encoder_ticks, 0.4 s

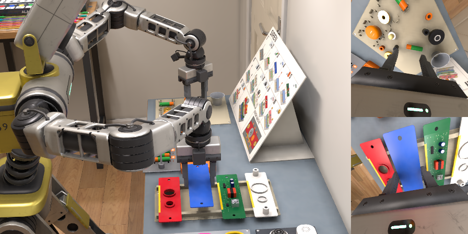R joints 103 43 -107 105 -83 80 -27, 434 -175 59, 0 0 -100, 100 -6 0, 57. L joints 111 53 -122 89 -76 75 -28, 485 322 53, 0 -1 -100, 85 52 0, 57. Torso joints 371. Base. Camera 306 -1413 912, 5 88 -47, 100 -8 -5
3219,2539,830,3247,1104,2955,1746,57,3309,2649,659,3058,1178,2905,1728,57,371,0,0,2048

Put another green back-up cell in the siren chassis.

3219,2539,830,3247,1104,2955,1747,51,3304,2650,660,3022,1181,2914,1716,57,371,0,0,2048
